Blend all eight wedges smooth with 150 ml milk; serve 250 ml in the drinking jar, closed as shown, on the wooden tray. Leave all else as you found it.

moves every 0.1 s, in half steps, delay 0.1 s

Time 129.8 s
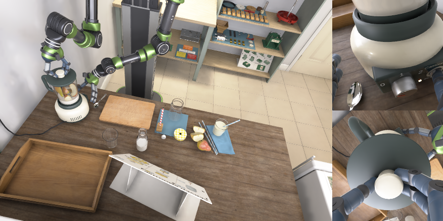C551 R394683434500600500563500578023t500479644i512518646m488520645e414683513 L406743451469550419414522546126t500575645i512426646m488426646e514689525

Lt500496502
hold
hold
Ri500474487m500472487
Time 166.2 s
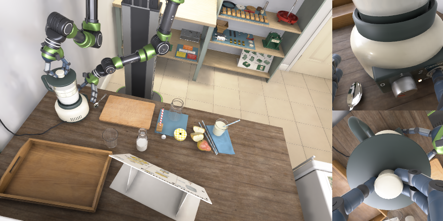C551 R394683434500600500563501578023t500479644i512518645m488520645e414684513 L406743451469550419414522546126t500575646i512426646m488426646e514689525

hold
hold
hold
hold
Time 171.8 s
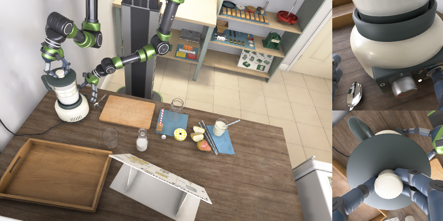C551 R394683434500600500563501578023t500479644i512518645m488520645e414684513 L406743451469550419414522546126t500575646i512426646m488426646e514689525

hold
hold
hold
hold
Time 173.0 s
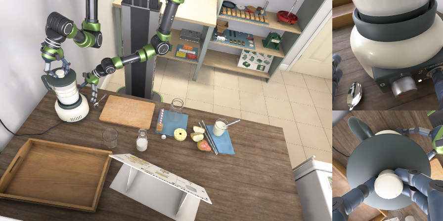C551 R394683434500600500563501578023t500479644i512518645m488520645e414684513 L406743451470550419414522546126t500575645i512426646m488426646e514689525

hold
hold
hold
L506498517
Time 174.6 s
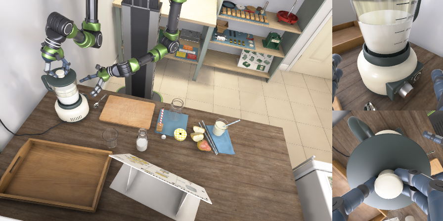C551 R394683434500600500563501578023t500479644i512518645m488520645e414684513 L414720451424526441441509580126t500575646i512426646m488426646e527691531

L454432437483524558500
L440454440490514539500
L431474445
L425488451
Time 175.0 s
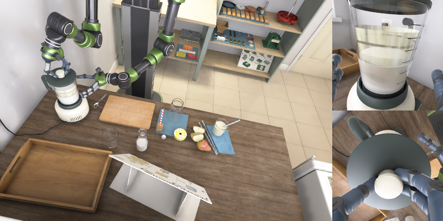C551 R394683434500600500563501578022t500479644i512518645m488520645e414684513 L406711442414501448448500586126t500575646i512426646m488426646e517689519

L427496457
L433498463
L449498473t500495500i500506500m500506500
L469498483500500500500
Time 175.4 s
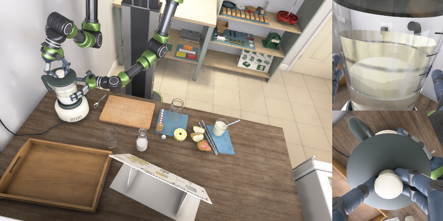C551 R394683434500600500563501578022t500479644i512518645m488520645e414684513 L396711436414500449449500586126t500575646i512426646m488426646e510687512

Lt500496500i500505500m500505500
Lt500496500i500505500m500505500
Lt500496500i500505500m500505500
Lt500496500i500501500m500505500
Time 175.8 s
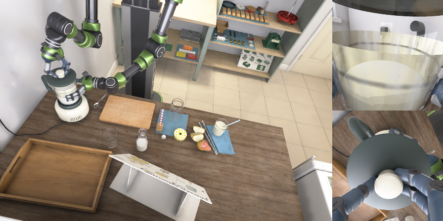C551 R394683434500600500563501578023t500479644i512518645m488520645e414684513 L393711434414500449449500586117t500568646i512434646m488435647e506685508

Lt500496500m500504500
Lt500496500m500499500
Lt500496499m500499500
Lt500491502i500510502m500510502
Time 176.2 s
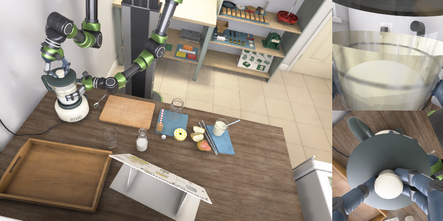C551 R394683434500600500563501578023t500479644i512518645m488520645e414684513 L393711434414500449449500586112t500564646i512433646m488436647e506685508

Lt500475502i500523503m500523502
Lt500461500i500535503m500534501
Lt500460499i500534502
Lt500459498i500535501m500534500
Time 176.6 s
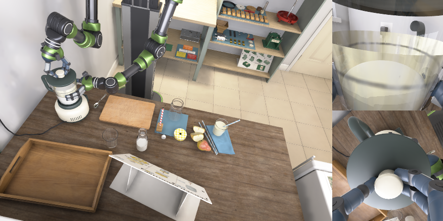C551 R394683434500600500563500578022t500479644i512518645m488520645e414684513 L393711434414500449449500586106t500560646i512436647m488439647e506685508

hold
Lm500535500
hold
hold
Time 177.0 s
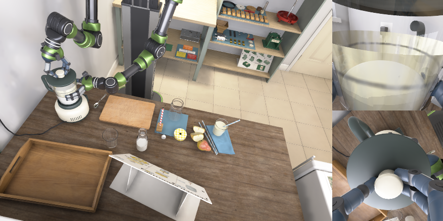C551 R394683434500600500563501578022t500479644i512518645m488520645e414684513 L393711434414500449449500586106t500560646i512436647m488439647e506685508

hold
hold
hold
L503496503
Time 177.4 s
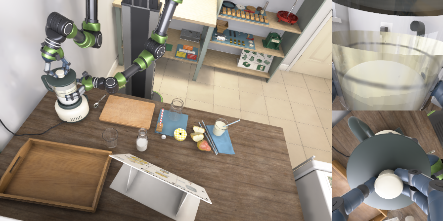C551 R394683434500600500563501578022t500479644i512518645m488520645e414684513 L393711434414500449449500586106t500560646i512436647m488439647e506685508

hold
hold
hold
R503488501
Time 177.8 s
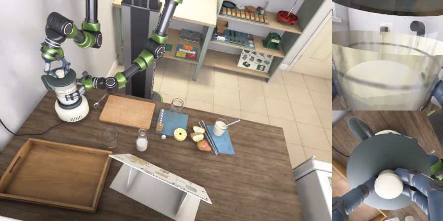C551 R393683434500600500563500578022t500479644i512518645m488520645e414684513 L393711434414500449449500586106t500560646i512436647m488439647e506685508

R503478501t500531484i500476489m500473488
R503466501
R501456504
R495450518 L503496501
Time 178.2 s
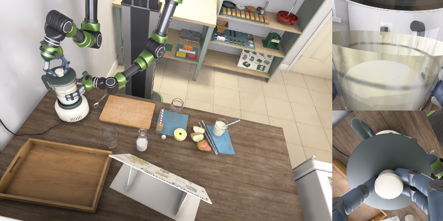C551 R393680434500600499563501578022t500479644i512518646m488520645e413683512 L393711434414500449449500586106t500560646i512436647m488439647e506685509

R487448538500502500500
R472460576500504500500
R461482612500506500500
R454512641500510500500
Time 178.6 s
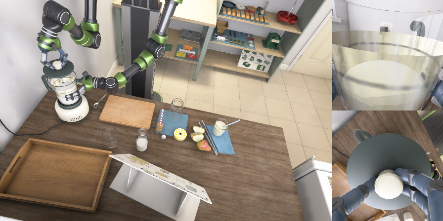C551 R390673443500600499564501577022t500479644i512518646m488520645e412683512 L393711434414500449449500586106t500560646i512436647m488439647e506685509

R456538654500512500500
R467568648502512499500
R479594635 L503494501
R496618615 L503482501
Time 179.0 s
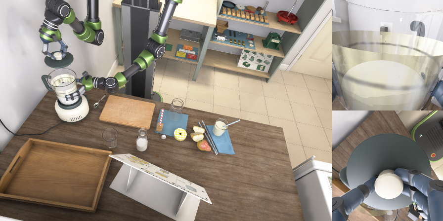C551 R384680462500600499568501573022t500479644i512518646m488520645e412688528 L393711434414500449449500586106t500560646i512436647m488439647e506685508

R511632597503498501500 L503466501
R525634576503492501500 L504448501498498501500
R532628559501488502500 L511434501498496501500
R532606540500488500500 L534418500500484500500
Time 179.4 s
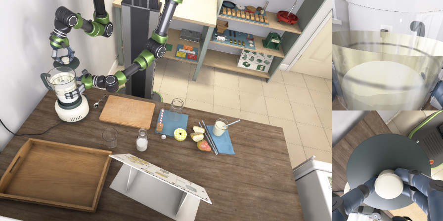C551 R385703478500600501567500575022t500480644i512518646m488520645e423690561 L393706434414500448448500586106t500560646i512436647m488439647e508686510

R528580527498490501500 L560406497500470500500
R520548515 L589400496499458498500
R511522509498496501500 L609402498499450498500
L622404500500444500500
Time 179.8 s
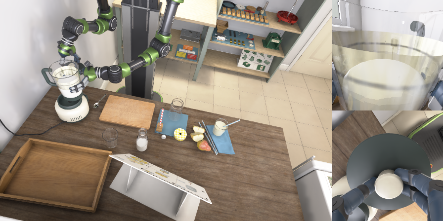C551 R388713481500600500563500577022t500480644i512518646m488520645e426687571 L404693433425502434434501575105t500560646i512436647m488439647e517689520

R503500503 L629410502501442502500
L636416504499442503500
L638422505497444503500
L642428508497446503500
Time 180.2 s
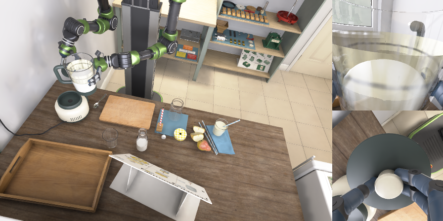C551 R389713481500600500563500578022t500480644i512518646m488520645e426687572 L422682432445503416416501555105t500560646i512436647m488439647e526691530

L642434510497450503500
L645442513497452503500
L645450513497452503500
L648456515497454503500
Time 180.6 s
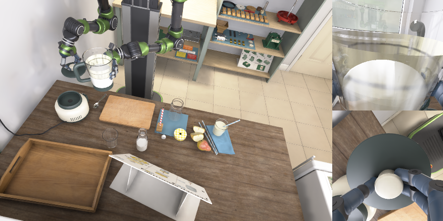C551 R389713481500600500563500578022t500480644i512518646m488520645e426687572 L448672434472502404404501528105t500560646i512436647m488439647e539689543

L649462516498454501500
L651468518500454500500
L652476520501452497500
L652486521505452496500
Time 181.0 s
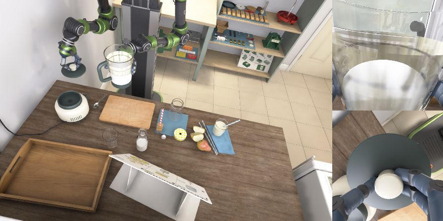C551 R389713481500600500563500578022t500480644i512518646m488520645e426687572 L468668436493502400400501507105t500560646i512436647m488439647e546687551

L651494524511450494500
L650506527515446493500
L647516530518442492500
L644528535520440489500
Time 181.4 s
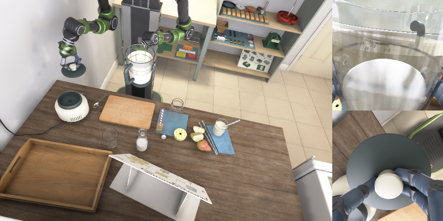C551 R389713481500600500563500578022t500480644i512518646m488520645e426687572 L491668439518508402402504482105t500560646i512436647m488439647e553682560

L641536538519436487500
L636544542520434485500
L630552544520432483500
L621562549520432479500
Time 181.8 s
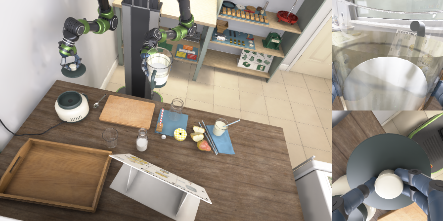C551 R389713481500600500563500578022t500480644i512518646m488520645e426687572 L516675446553517417415515449105t500560646i512436647m488439647e557679565

L614568551520432477500
L604574554520434472500
L598580554520436470500
L588590555521438468500
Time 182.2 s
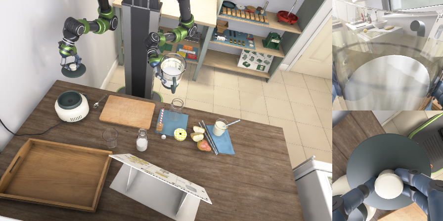C551 R389713481500600500563500578022t500480644i512518646m488520645e426687572 L533687454580516442440531426105t500560646i512436647m488439647e557680564

L579600556525440467500
L567614552529444467500
L555624547536450467500
L542616537544460469500
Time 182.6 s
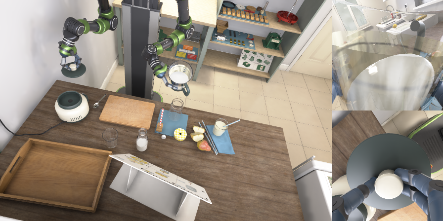C551 R389713481500600500563500578022t500480644i512518646m488520645e426687572 L545703462595507470470549418106t500560646i512436647m488439647e551683561

L530596528552468472500
L519554519554480480500
L510516511553490487500m500533500
L504490507546496491500
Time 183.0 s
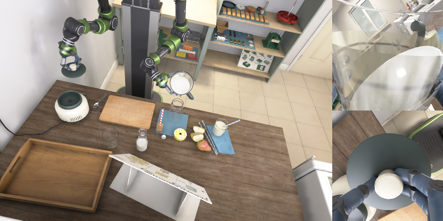C551 R389713481500600500563500578022t500480644i512518646m488520645e426687572 L549715466599500484489572432106t500561646i512437647m488439647e545685556

L500482506538498494500t500458497i500535501m500535499
L499484504526498496500
hold
hold
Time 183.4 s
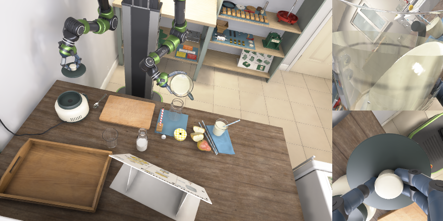C551 R389713481500600500563500578022t500480644i512518646m488520645e426687572 L549713467599500485491583445105t500562645i512438647m488440647e544686555

hold
hold
hold
hold
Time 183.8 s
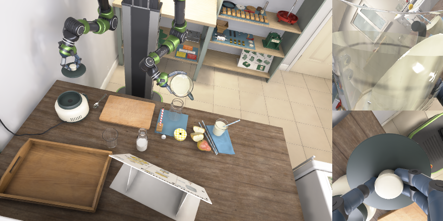C551 R389713481500600500563500578022t500480644i512518646m488520645e426687572 L549713467599500485492583445105t500562645i512438647m488440647e544686555

L499498503
L497498503
hold
hold
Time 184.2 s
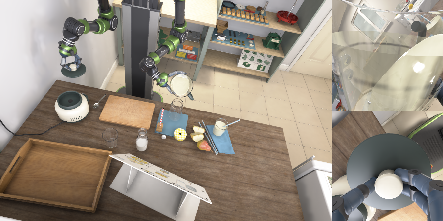C551 R389713481500600500563500578022t500480644i512518646m488520645e426687572 L549713467599500485492583445105t500562645i512438647m488440647e544686555

hold
hold
hold
hold
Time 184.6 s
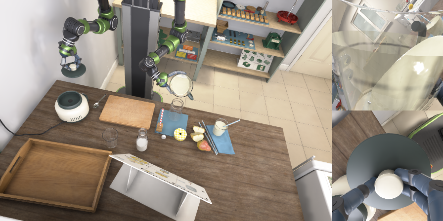C551 R389713481500600500563500578022t500480644i512518646m488520645e426687572 L549713467599500485492583445105t500562645i512438647m488440647e544686555

hold
hold
hold
hold
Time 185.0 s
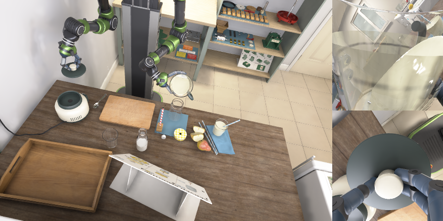C551 R389713481500600500563500578022t500480644i512518646m488520645e426687572 L549713467599500485492583445105t500562645i512438647m488440647e544686555

hold
hold
hold
hold
